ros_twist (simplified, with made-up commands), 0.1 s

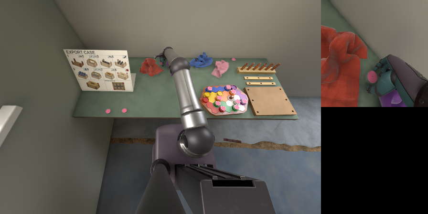R 821 145 18, 1 1 -100, 96 30 1, 31, tips 15 15 125, 15 78 126, 6 43 74, -10 40 66, -21 39 60. Base. Camera 4 155 797, 41 0 -91, 0 -100 0

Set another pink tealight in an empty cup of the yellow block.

twist: {linear: {x: 0.000, y: 0.000, z: 0.000}, angular: {x: 0.00, y: 0.00, z: 0.00}}
gripper: {position: 0.024}
thumb: {thumb_x: 0.000, thumb_y: 0.000, thumb_z: 0.000}
index: {index_x: 0.000, index_y: 0.000, index_z: 0.000}
middle: {middle_x: 0.000, middle_y: 0.000, middle_z: 0.000}
ring: {ring_x: 0.000, ring_y: 0.000, ring_z: 0.000}
little: {little_x: 0.000, little_y: 0.000, little_z: 0.000}
cmd_vel: {linear: {x: 0.000, y: 0.000}, angular: {z: 0.00}}
